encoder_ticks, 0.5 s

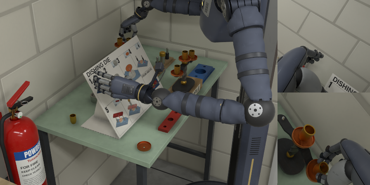R joints -20 39 29 92 53 -55 -16, 394 -562 141, 1 0 -100, 99 -13 1, 18, tips 14 28 124, 25 61 125, 7 62 125, -10 40 60, -21 40 54. L joints -9 41 -23 113 19 7 82, 475 134 304, 36 -91 -18, -90 -29 -32, 96, tips 15 12 123, 21 -106 124, 4 -106 125, -13 -107 122, -28 -104 102. Torso joints 944. Base. Camera 446 1398 989, -4 -86 -51, -100 6 -2
1824,2493,2378,3095,2649,1424,1861,18,14,28,124,25,61,125,7,62,125,-10,40,60,-21,40,54,1943,2520,1790,3338,2266,2127,2985,96,15,12,123,21,-106,124,4,-106,125,-13,-107,122,-28,-104,102,944,0,0,2048

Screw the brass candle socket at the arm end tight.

1987,2259,2392,3183,2018,1207,2467,0,21,58,112,21,46,119,5,46,117,-10,41,57,-21,41,52,1942,2518,1791,3341,2265,2123,2984,96,15,12,123,21,-106,124,4,-106,125,-13,-107,122,-28,-104,102,943,0,0,2048
